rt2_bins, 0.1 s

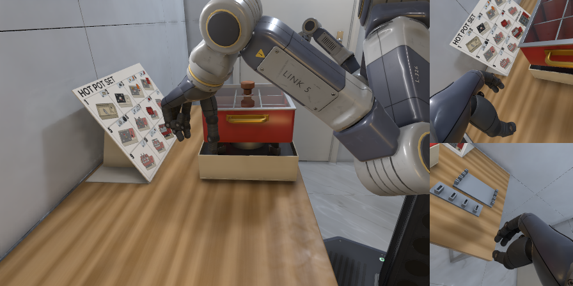R 463 -347 143, 0 0 -100, 96 26 0, 14, tips 15 32 125, 24 61 126, 6 61 125, -10 40 66, -22 39 60. L 357 454 192, 0 0 -100, -97 25 0, 70, tips 15 -4 124, 23 -89 126, 6 -89 125, -10 -40 66, -21 -39 59. Base. Camera 78 813 399, 50 -75 -43, -85 -53 -5

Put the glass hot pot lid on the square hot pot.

0 128 128 128 128 128 128 216 128 128 128 128 128 128 128 128 128 128 128 128 128 128 128 128 127 128 128 128 128 68 128 128 128 128 128 128 128 128 128 128 128 128 128 128 128 128 128 128
